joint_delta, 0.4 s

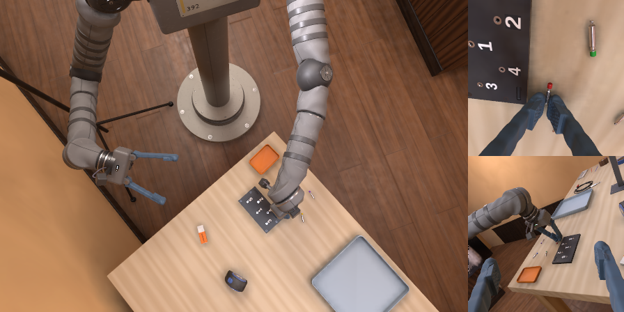R joints 0 34 16 112 -102 78 -54, 518 -274 203, 56 81 -17, 72 -58 -37, 124. L joints 68 -1 -69 40 72 -91 -93, 736 56 15, 29 11 -95, -34 94 0, 4. Camera 637 -112 1053, -14 5 -99, 32 95 0

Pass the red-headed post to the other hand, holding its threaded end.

R502500498497500500499500 L493486495464485535477501
